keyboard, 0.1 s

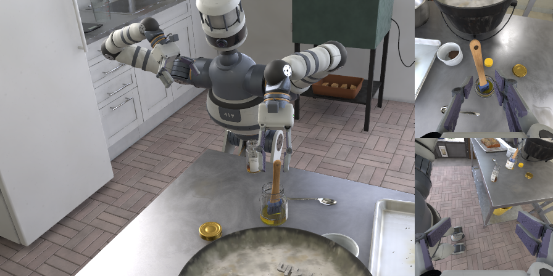R -132 589 1472, 49 68 -55, -68 -10 -73, 120. L 106 618 947, -14 77 -63, -97 1 23, 44. Camera 778, -5 49 87, 100 9 0

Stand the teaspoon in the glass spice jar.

L> d2 r10 w9
